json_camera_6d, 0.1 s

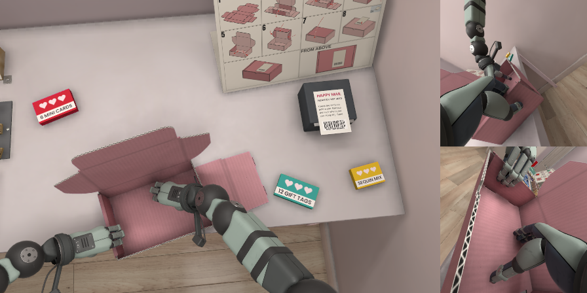R -116 139 970, -2 25 97, -95 -30 5, 81, tips 12 -8 104, 17 87 104, 3 84 104, -10 86 102. L -248 226 910, 22 17 96, -92 36 15, 3, tips 13 -35 102, 15 -50 105, 3 -51 104, -10 -52 101. Base. Camera 1785, 1 -26 -97
{"right": {"position": [-0.116, 0.139, 0.970], "rotation": [-0.303, 0.922, -0.243, -0.953, -0.299, 0.053], "gripper": 0.081, "thumb": [0.012, -0.008, 0.104], "index": [0.017, 0.087, 0.104], "middle": [0.003, 0.084, 0.104], "ring": [-0.010, 0.086, 0.102]}, "left": {"position": [-0.248, 0.226, 0.910], "rotation": [0.323, 0.917, -0.233, -0.920, 0.362, 0.149], "gripper": 0.003, "thumb": [0.013, -0.035, 0.102], "index": [0.015, -0.050, 0.105], "middle": [0.003, -0.051, 0.104], "ring": [-0.010, -0.052, 0.101]}, "base": [0.000, 0.000, 0.000]}

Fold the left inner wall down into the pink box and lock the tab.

{"right": {"position": [-0.114, 0.143, 0.980], "rotation": [-0.304, 0.918, -0.256, -0.953, -0.296, 0.069], "gripper": 0.079, "thumb": [0.013, -0.006, 0.104], "index": [0.017, 0.088, 0.105], "middle": [0.003, 0.084, 0.105], "ring": [-0.010, 0.086, 0.102]}, "left": {"position": [-0.247, 0.228, 0.924], "rotation": [0.331, 0.912, -0.242, -0.934, 0.353, 0.054], "gripper": 0.000, "thumb": [0.019, -0.064, 0.084], "index": [0.017, -0.031, 0.096], "middle": [0.004, -0.041, 0.100], "ring": [-0.010, -0.049, 0.101]}, "base": [0.000, 0.000, 0.000]}
